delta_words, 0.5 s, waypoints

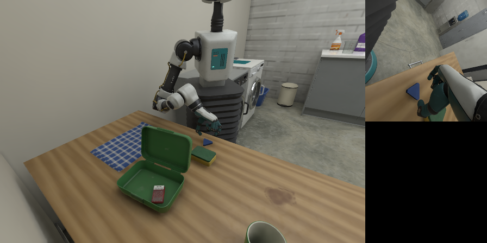R 105 437 650, -5 96 -27, 99 1 -15, 38, tips 15 9 117, 15 82 114, 6 44 74, -10 40 66, -21 39 59. Camera 486, -2 48 87, 100 4 0

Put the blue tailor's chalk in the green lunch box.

R down 26 near 2 close 8t500507497i500495499m500500497r500500497l500500498
